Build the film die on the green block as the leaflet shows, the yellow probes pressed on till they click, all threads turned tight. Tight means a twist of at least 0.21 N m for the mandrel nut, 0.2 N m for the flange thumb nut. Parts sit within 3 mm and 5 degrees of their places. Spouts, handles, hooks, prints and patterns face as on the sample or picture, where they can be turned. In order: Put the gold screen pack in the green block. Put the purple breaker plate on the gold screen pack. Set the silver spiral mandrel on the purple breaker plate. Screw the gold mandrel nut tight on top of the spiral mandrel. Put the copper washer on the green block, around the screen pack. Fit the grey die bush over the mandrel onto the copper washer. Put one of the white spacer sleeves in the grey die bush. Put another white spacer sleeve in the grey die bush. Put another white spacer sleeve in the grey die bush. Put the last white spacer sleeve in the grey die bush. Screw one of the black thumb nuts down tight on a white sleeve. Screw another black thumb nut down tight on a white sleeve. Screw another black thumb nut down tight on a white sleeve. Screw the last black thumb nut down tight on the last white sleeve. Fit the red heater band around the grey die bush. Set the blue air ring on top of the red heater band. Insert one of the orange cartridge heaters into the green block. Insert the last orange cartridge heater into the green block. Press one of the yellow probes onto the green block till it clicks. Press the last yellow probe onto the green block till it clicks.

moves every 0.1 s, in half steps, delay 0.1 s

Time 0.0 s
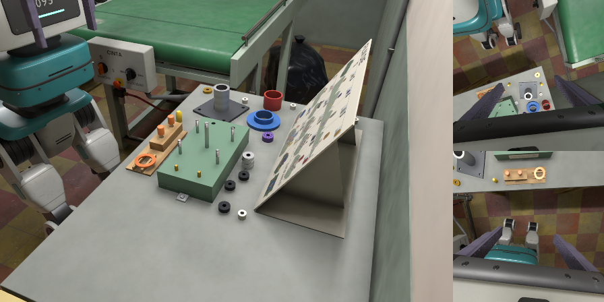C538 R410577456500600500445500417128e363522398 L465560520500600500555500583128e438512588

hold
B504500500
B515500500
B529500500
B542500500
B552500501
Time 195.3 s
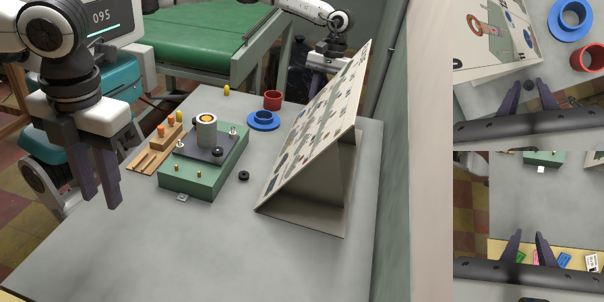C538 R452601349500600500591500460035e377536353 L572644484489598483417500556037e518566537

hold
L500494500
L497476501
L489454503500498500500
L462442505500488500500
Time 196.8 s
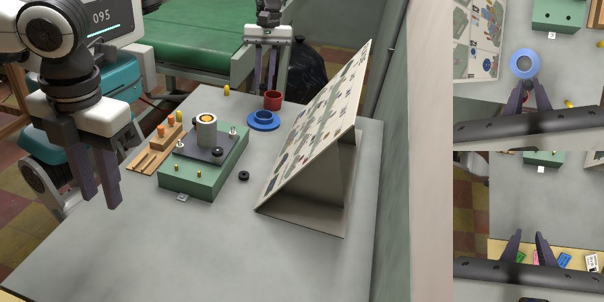C538 R452601349500600500591500459035e377536353 L525623484500598480400501504024e504558569

L439478427499464502500
L452478414499464502500e533454424
L462480406499466502500e533450405
L474480399499468502500e528452395
L480482396497470501500e519458390
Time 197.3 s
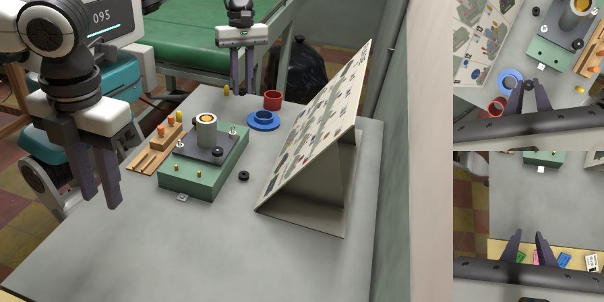C538 R452601349500600500591500460035e377536353 L511618462505598482404500472024e513546546

L482482397498470499500
L482484400498470499500
L484494408497474501500
L488504422497478501500
L492522448498486499500
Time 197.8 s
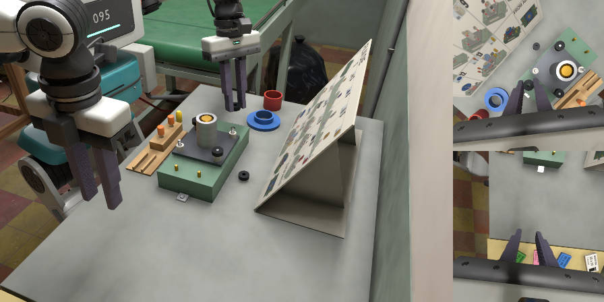C538 R452601349500600500591500459035e377536353 L506615436510598484415500447024e513539518

L496534476498492499500
L500526493
hold
hold
hold
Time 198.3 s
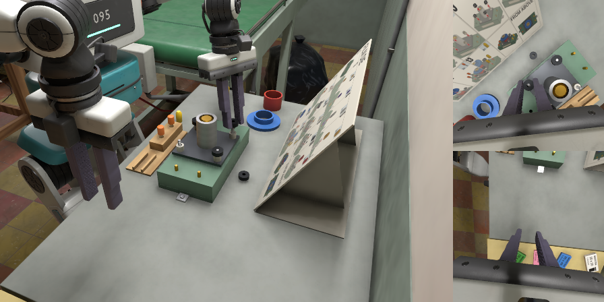C538 R452601349500600500591500459035e377536353 L506620430511598483418500443024e514541514

L501502503
L501504503501500498500
L501508503
L500508500
L500510500
L500512500
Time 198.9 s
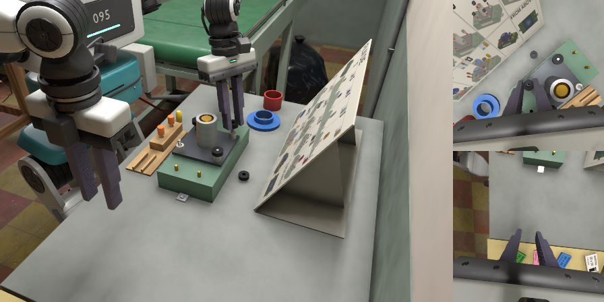C538 R452601349500600500591500459035e377536353 L506622431512598484418501443024e514542514

L500514500e499500497
L500514500
L500508500
hold
hold
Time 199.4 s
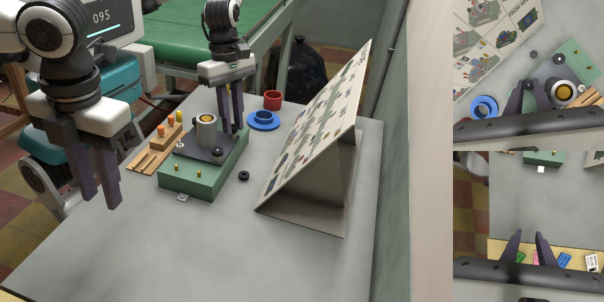C538 R452601349500600500591500459035e377536353 L506624431512598483418500443024e514542513

L502502501500500500511
hold
hold
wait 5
L498500499
hold
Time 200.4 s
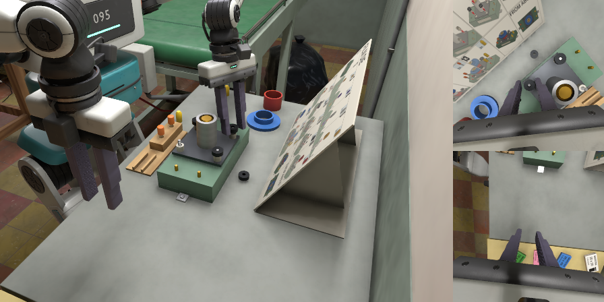C538 R452601349500600500591500460035e377536353 L506624431512598484418500443035e514542514

L500500500503498502500
L500500500508496505500
L499500502513492510500
L498500503518486513500
L498500503518486513500
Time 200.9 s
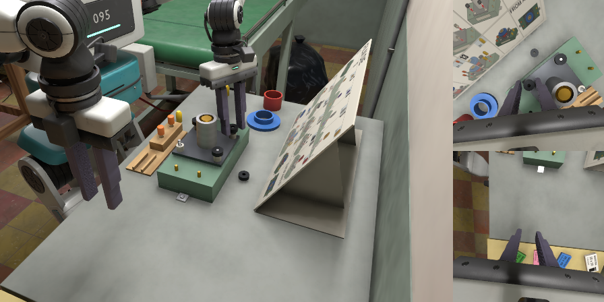C538 R452601349500600500591500459035e377536353 L506624431507599491421500439035e514543509

L497500501513490510500
L498500499506472509500
L500500500502436504500
L500500500502412501500
L500498500500406500500e490478496
